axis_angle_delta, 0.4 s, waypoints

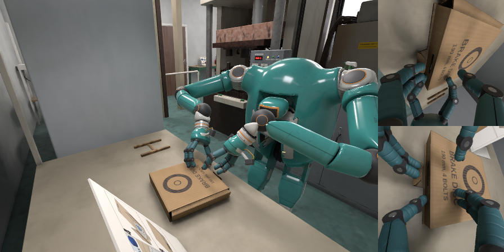R 489 -113 38, 56 42 -71, 83 -25 50, 56, tips 0 -36 146, 12 34 146, -12 40 147. L 490 -43 60, 46 -48 -75, 84 -3 53, 64, tips 0 42 145, 12 -38 146, -12 -41 147. Base. Camera 932 314 447, -63 -68 -37, -72 69 -3

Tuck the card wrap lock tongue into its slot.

right position: -0.1 -0.2 -1.8; rotation: 0.05 0.99 -0.11 3.4; gripper: 4.1; thumb: 0.0 1.2 -0.1; index: 0.0 0.0 0.0; middle: 0.0 -4.4 -1.4
left position: 1.1 -0.3 0.0; rotation: 0.32 -0.87 0.38 0.2; gripper: 6.6; thumb: 0.0 0.0 0.0; index: 0.0 -0.3 0.1; middle: 0.0 0.0 0.0
base: 0.0 0.0 0.0
